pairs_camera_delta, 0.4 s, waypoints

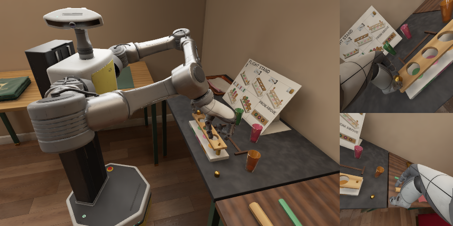R 165 76 696, 0 84 54, 98 10 -15, 19, tips 14 26 134, 16 76 135, 7 47 80, -11 44 71. L 156 -8 1090, -3 82 57, -100 1 -6, 8, tips 16 -32 134, 18 -64 135, 7 -48 68, -11 -46 60. Base. Camera 670, 0 -84 -54

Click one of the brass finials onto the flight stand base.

R: position x=+0 y=+0 z=+0 grip=+1 thumb thumb_x=+0 thumb_y=+1 thumb_z=+0 index index_x=+0 index_y=+1 index_z=+0 middle middle_x=+0 middle_y=+0 middle_z=+0 ring ring_x=+0 ring_y=+0 ring_z=+0 | L: position x=-1 y=-2 z=-2 rotation rx=+0.0 ry=+0.0 rz=-0.1 grip=-8 thumb thumb_x=+2 thumb_y=-16 thumb_z=-5 index index_x=+2 index_y=+15 index_z=-6 middle middle_x=+0 middle_y=+0 middle_z=+0 ring ring_x=+0 ring_y=+1 ring_z=+0 | base forward=+0 left=+0 turn_left=+0.0
